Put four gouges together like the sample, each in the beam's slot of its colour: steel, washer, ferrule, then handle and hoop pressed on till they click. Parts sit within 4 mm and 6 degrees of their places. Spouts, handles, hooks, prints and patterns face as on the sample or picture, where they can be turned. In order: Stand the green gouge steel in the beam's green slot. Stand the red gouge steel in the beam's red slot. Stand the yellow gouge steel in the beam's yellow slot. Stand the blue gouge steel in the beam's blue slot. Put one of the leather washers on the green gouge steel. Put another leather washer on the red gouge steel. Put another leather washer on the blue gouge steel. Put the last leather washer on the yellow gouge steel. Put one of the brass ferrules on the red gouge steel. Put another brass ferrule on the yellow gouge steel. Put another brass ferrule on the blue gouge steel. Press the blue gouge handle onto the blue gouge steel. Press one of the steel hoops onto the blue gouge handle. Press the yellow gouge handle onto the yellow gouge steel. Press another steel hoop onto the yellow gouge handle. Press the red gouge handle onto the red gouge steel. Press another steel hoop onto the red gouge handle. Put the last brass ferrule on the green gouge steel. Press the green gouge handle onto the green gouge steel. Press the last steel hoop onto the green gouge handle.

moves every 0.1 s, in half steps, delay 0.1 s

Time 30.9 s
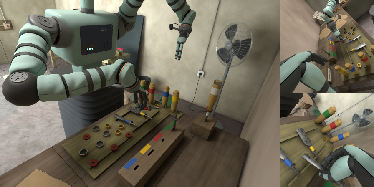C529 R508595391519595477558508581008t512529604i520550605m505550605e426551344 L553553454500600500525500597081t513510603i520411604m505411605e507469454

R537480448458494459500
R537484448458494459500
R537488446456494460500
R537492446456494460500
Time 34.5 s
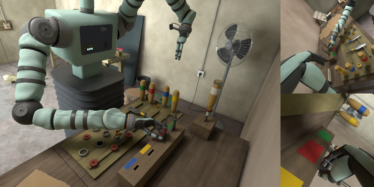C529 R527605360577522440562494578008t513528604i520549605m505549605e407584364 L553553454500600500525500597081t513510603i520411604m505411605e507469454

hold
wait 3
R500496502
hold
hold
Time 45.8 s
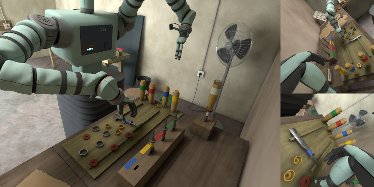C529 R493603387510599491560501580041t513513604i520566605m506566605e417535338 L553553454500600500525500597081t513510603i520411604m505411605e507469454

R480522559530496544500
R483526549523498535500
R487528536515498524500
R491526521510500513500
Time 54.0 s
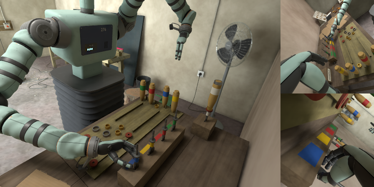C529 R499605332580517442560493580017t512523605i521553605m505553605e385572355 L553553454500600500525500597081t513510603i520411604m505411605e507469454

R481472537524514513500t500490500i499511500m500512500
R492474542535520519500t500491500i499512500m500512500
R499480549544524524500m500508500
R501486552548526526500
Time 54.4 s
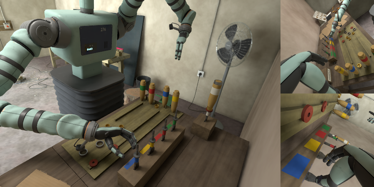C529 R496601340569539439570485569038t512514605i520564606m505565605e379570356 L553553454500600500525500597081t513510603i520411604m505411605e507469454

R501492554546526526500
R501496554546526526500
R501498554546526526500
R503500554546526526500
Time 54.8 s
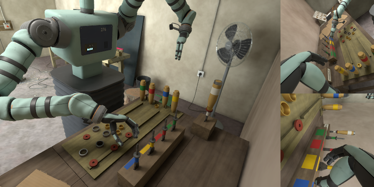C529 R495601354543575449587479544042t512512605i520567605m505567605e384573356 L553553454500600500525500597081t513510603i520411604m505411605e507469454

R501506554546528528500
R501510554546528528500
R503512552546526526500
R503516548544524524500
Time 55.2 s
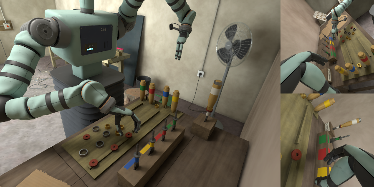C529 R495604365520593470597486521042t512512605i520567605m505567605e392577357 L553553454500600500525500597081t513510603i520411604m505411605e507469454

R500522544541524523500
R499526536533520520500
R500530526524514515500
R500528516513506506500
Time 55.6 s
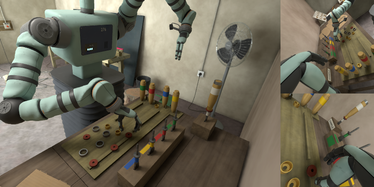C529 R495610374502600496600498503042t512512605i520567605m505567605e400580359 L553553454500600500525500597081t513510603i520411604m505411605e507469454

R499524506
R498512502
R498502502
hold
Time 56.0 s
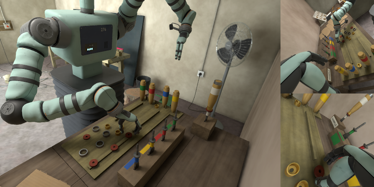C529 R495615376500600500600500501042t512512605i520567605m505567605e401582361 L553553454500600500525500597081t513510603i520411604m505411605e507469454

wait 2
R500496502 L501498504 B500499500
R503496506 L503498508 B500497500
R505498509 L505496509 B500495500
R508498511 L507496509 B499494500
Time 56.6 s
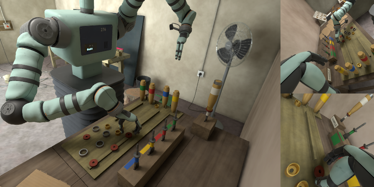C529 R495615376500600500600500501042t512512605i520567605m505567605e401582360 L554553454500600500525500597081t513510603i520411604m505411605e507469454

R510496513 L508498511 B499492500
R512496514 L510498517 B500490500
R514496516 L513496518 B500489500
R517498518 L517496518 B499488500
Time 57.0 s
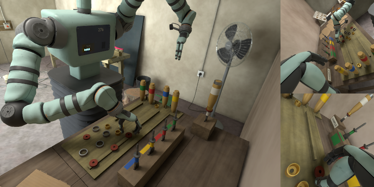C529 R495615376500600500600500501042t512512605i520567605m505567605e401583359 L553553454500600500525500597081t513510603i520411604m505411605e508469453

R517498520 L519498520 B499486500
R517496524 L517498524 B499485500
R519496524e528512516 L517496524 B499485500
R519496524 L519496524 B499484500
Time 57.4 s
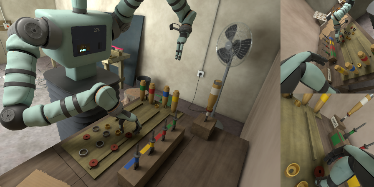C529 R495615376500600500600500501042t512512605i520567605m505567605e402585356 L554553454500600500525500597081t513510603i520411604m505411605e508469452

R521498523 L519498524 B499484500
R519498524 L519498524 B499484500
R519496524 L519496524 B499484499
R519496524 L519496524 B499485499
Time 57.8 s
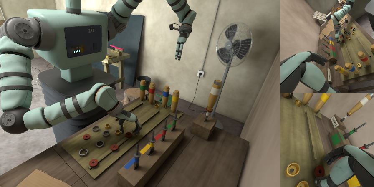C529 R495615376500600500600500501042t512512605i520567605m505567605e403587354 L554553454500600500525501597081t513510603i520411604m505411605e508470450

R517498522 L517496522 B499486500
R517498520 L517498522 B499487500
R517496518 L515498520 B499488500
R514496516 L512498516 B499489500
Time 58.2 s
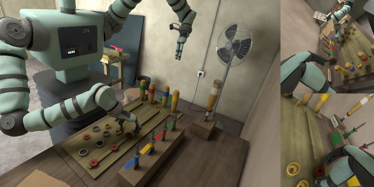C529 R495615376500600500600500501042t512512605i520567605m505567605e404588352 L553553454500600500525500597081t513510603i520411604m505411605e508471449

R510496517 L510498515 B500490500
R508496513 L508496513e510500513 B500492500
R507498509 L507496509 B500494500
R505498507 L505498507 B500496500
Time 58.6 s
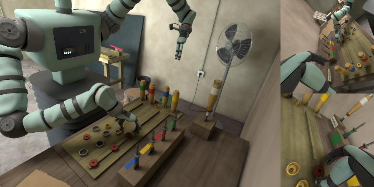C529 R495615376500600500600500501042t512512605i520567605m505567605e404588351 L553553454500600500525500597081t513510603i520411604m505411605e508471449

hold
hold
hold
R498508500t501506500i500495500m500495500
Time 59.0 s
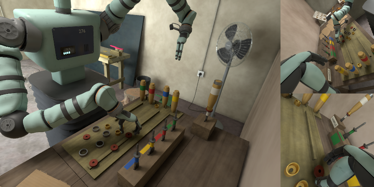C529 R495615376500600500600500501042t512512605i520567605m505567605e404588351 L554553454500600500525500597081t513510603i520411604m505411605e508471449

R496520501
R496518501t500506500i500495500m500495500
R498508500t500505500i500494500m500495500
R498502500t500505500i500494500m500495500
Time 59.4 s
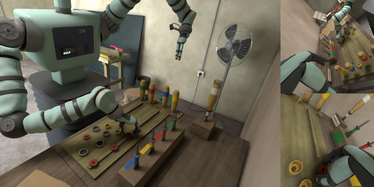C529 R495618376500600500600500501031t513518605i520562606m505562605e403589352 L554553454500600500525500597081t513510603i520411604m505411605e508471449

Rt500505500i500494500m500495500
Rt500501500i500494500m500494500
Rt500503499i500498499m500499499
Ri500500499
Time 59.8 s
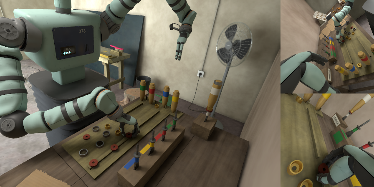C529 R495619376500600500600500501024t512519605i520556606m505557606e403589352 L554553454500600500525500597081t513510603i520411604m505411605e508471449

hold
hold
hold
hold
R496498499
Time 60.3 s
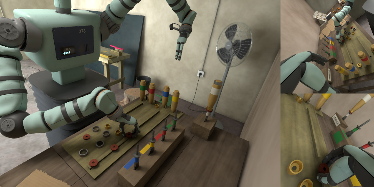C529 R495619376500600500600500501025t513521605i520558605m505559605e403589352 L554553454500600500525500597081t513510603i520411604m505411605e508471449

hold
hold
hold
R498478500
R500454500
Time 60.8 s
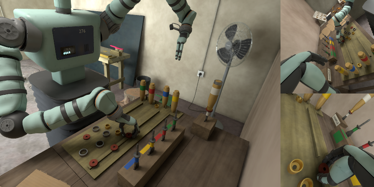C529 R495619376500600500600500501025t513521605i520558605m505559605e403589352 L554553454500600500525500597081t513510603i520411604m505411605e508471449

R506430499
R514410500
R530398500
R546396500
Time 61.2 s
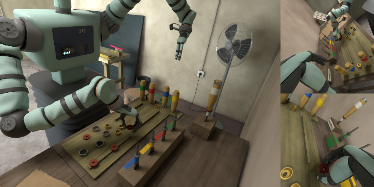C529 R496605375500600500600500501025t513521605i520558605m505559605e408585349 L554553454500600500525500597081t513510603i520411604m505411605e508471449

R563404499
R577412499500502498500
R589424498
R596436497
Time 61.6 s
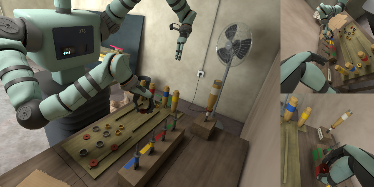C529 R513582375500600500600500501025t513521605i520558605m505559605e432569349 L554553454500600500525500597081t513510603i520411604m505411605e508471449

R597456499e574418512
R594474497e564410507
R578496493500500498500e549436517
R556516494e532470526
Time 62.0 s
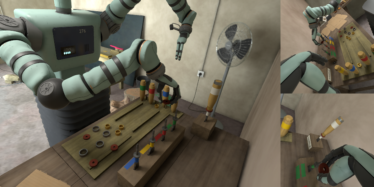C529 R534575375499600500600501501025t513521605i520558605m505559605e446552352 L554553454500600500525500597081t513510603i520411604m505411605e508471449

R528524496
R508522497
R498514498
hold
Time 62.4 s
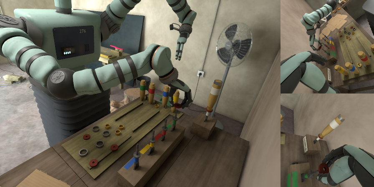C529 R540579374500600500600500501025t513521605i520558605m505559605e448552355 L554553454500600500525500597081t513510603i520411604m505411605e508471449

R496500501
hold
hold
hold
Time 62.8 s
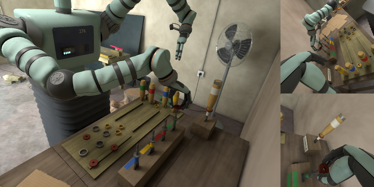C529 R540580374500600500600500501025t513521605i520558605m505559605e447552355 L554553454500600500525500597081t513510603i520411604m505411605e508471449

hold
R496496499
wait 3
R496506501502500500500
R496516501504500497500
R496520501
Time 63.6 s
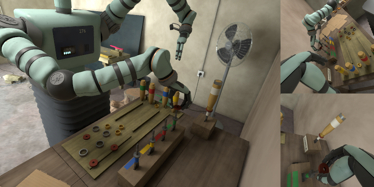C529 R540581374500600501600500501025t513521605i520558605m505559605e447553355 L554553454500600500525500597081t513510603i520411604m505411605e508471449

R498522500
R498530500
R496536501
R496528501
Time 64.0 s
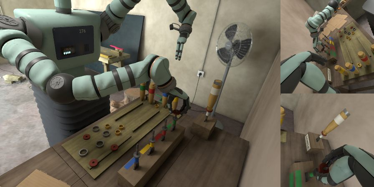C529 R540588374501600502600499501025t513521605i520558605m505559605e445557356 L554553454500600500525500597081t513510603i520411604m505411605e508471449

R496518501
hold
hold
R498496500
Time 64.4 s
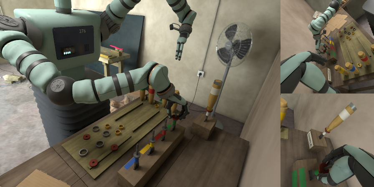C529 R540592375501600502600499501025t513521605i520558605m505559605e445558356 L554553454500600500525500597081t513510603i520411604m505411605e508471449

hold
Rt501502500m500499500
R496498501t500501500
Rt500499500i500501500m500501500
R496496501t500499500i500502500m500502500
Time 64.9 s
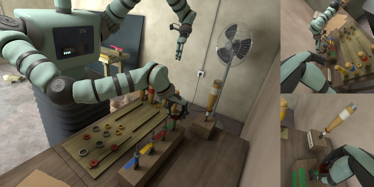C529 R540592375501600502600499501025t513520605i520558605m505559605e445558356 L554553454500600500525500597081t513510603i520411604m505411605e508471449

R496488501t500498500i500503500m500503500
R496470499t500497500i500503500m500503500
R496448499t500493500i500506500m500506500
R492422497500502500500t500493500i500506500
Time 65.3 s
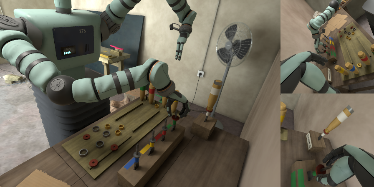C529 R540588375501600502600499501031t513518605i520561605m506562605e445557356 L554553454500600500525500597081t513510603i520411604m505411605e508471449

R479404495500504500500
R440426486500512500500e475482451
R402462475500518500500e444510431
R384504468500520502500
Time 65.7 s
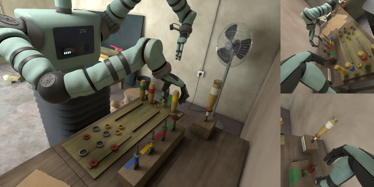C529 R529572372502600501600498493042t513512605i520566605m506566605e440553345 L554553454500600500525501597081t513510603i520411604m505411605e508471449

R382536468500520502500
R389556471500518502500
R393568472499518504500
R399578474499516504500
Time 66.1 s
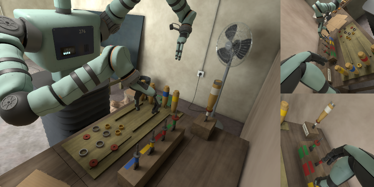C529 R508581365502600501598498480042t513512605i520566605m506566605e425562337 L553553454500600500525500597081t513510603i520411604m505411605e508471449

R406584477500514502500
R414588478500514502500
R425588480500512502500
R446582487500508502500
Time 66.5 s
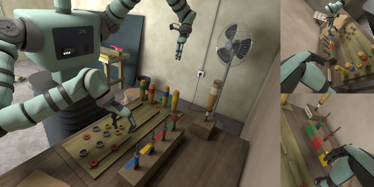C529 R488600360501600500595499469042t513512605i520566605m506566605e403573334 L553553454500600500525500597081t513510603i520411604m505411605e508471449

R467570494
R484550498
R494532499
R498516500
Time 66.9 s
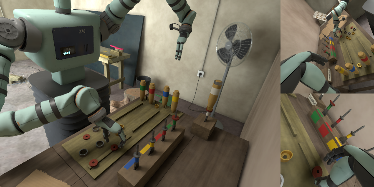C529 R482613358500600500594500467042t513512605i520566605m506566605e392579337 L554553454500600500525500597081t513510603i520411604m505411605e508471449

hold
R498496500
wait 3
R500496502
hold
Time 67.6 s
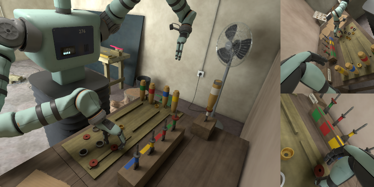C529 R482615358500600500594500467042t513512605i520566605m506566605e391580337 L554553454500600500525500597081t513510603i520411604m505411605e508471449

hold
hold
R498510500t500507500i500495500m500495500
R498520500
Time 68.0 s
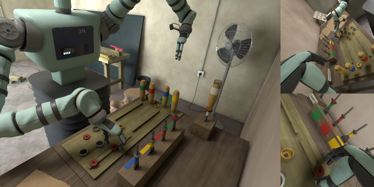C529 R482616358500600500594500467040t513513605i520565605m506565605e391580338 L554553454500600500525500597081t513510603i520411604m505411605e508471449

R498516502500502500500i500495500m500495500
R498508502t500505500i500495500m500495500
Rt500505500i500495500m500495500
R498500500t500505500i500495500m500495500
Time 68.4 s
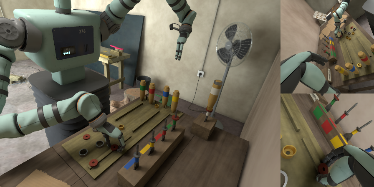C529 R482619358500600500594500466026t513520605i520559605m506559605e391581339 L554553454500600500525500597081t513510603i520411604m505411605e508471449

R498498500t500501500i500495500m500497500
Rt500503499i500499500m500499499
hold
hold
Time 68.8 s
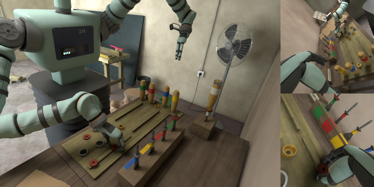C529 R482619358500600500594500466025t513521605i520557606m506558605e391581339 L554553454500600500525500597081t513510603i520411604m505411605e508471449

R498478500m500499500
R500456500
R506430501
R514408502
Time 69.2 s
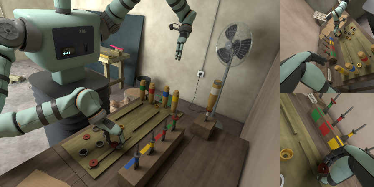C529 R483610358500600500594500466025t513521604i520558606m506558605e393579337 L553553454500600500525500597081t513510603i520411604m505411605e508471449

R531398502
R549396503
R567402503
R579412501
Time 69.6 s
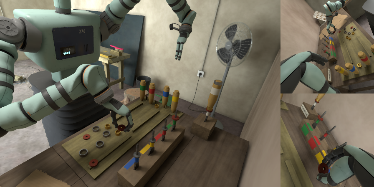C529 R491591358500600500594500466025t513521604i520558606m506558605e404573334 L553553454500600500525500597081t513510603i520411604m505411605e508471449

R589426502
R596438505
R600454504
R595472503
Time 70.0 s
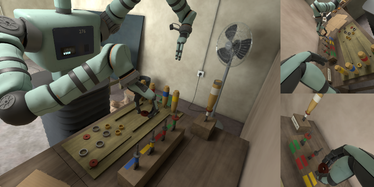C529 R514576359499600501594501467025t513521604i520558606m506558605e430558338 L554553454500600500525500597081t513510603i520411604m505411605e508471449

R579498501
R557518500
R528526498
R508524499
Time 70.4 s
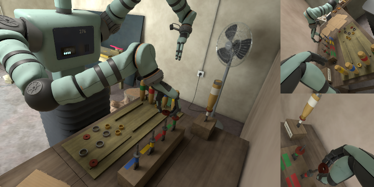C529 R528577360499600501594501467025t513521604i520558606m506558605e438555344 L554553454500600500525500597081t513510603i520411604m505411605e508471449

R498514498
hold
hold
hold
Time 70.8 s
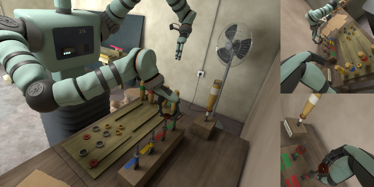C529 R528580359500600500594500467025t513521604i520558606m506558605e438556345 L554553454500600500525500597081t513510603i520411604m505411605e508471449

hold
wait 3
R494506499499500494500
R492516499501500492500
R494520501501500494500
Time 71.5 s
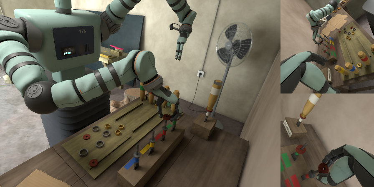C529 R528582359503600500594498466025t513521604i520558606m506558605e437557344 L554553454500600500525500597081t513510603i520411604m505411605e508471449

R496524501
R498530500
R498536500
R498530500
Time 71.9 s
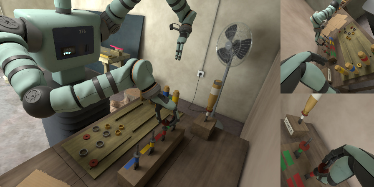C529 R528589359504600501594496466025t513521604i520558606m506558605e434562345 L554553454500600500525500597081t513510603i520411604m505411605e508471449

R498518500
hold
R496500501
hold
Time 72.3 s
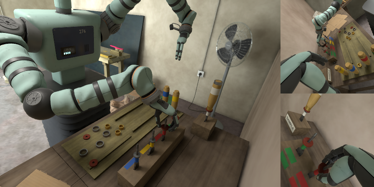C529 R528592359504600501594496466025t513521604i520558606m506558605e434563345 L554553454500600500525500597081t513510603i520411604m505411605e508471449

hold
Rt500501500
Ri500499500m500499500
Rt500499500i500501500m500501500
R496490501t500499500i500502500m500502500
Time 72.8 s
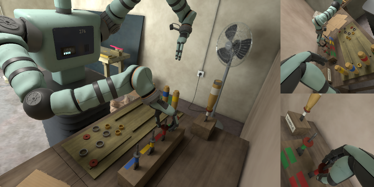C529 R528592359504600501594496466025t513520605i521558606m506558606e434563345 L554553454500600500525500597081t513510603i520411604m505411605e508471449

R496470501t500498500i500503500m500503500
R496450501t500497500i500503500m500503500
R486428498500502500500t500494500i500506500m500505500
R466418491500504500500t500493500i500506500m500506500
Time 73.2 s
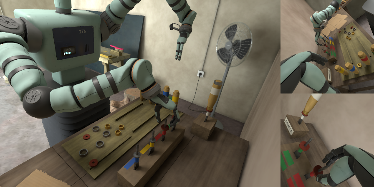C529 R527585359504600501594496466031t512518605i521561606m506562606e435561345 L554553454500600500525500597081t513510603i520411604m505411605e508471449

R431446479500506502500e462490461
R397484470500508502500
R382514464500510502500
R380532464501510504500
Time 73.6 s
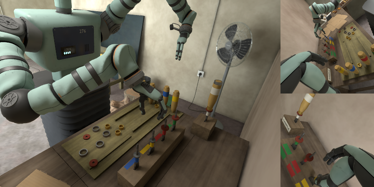C529 R508577353504600500592496460042t512512605i521566606m506567606e421562334 L554553454500600500525500597081t513510603i520411604m505411605e508471449

R386544467501508504500
R391554469501508504500
R395564470501508504500i499500500
R401570471501508504500
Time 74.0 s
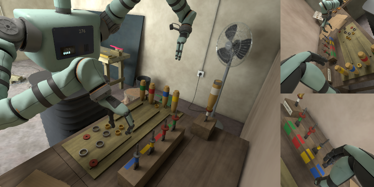C529 R487587347503600500590497456042t512512605i521567606m506567606e403568330 L554553454500600500525500597081t513510603i520411604m505411605e508471449

R412578476501508504500
R427582480501506504500
R450576487
R469566492
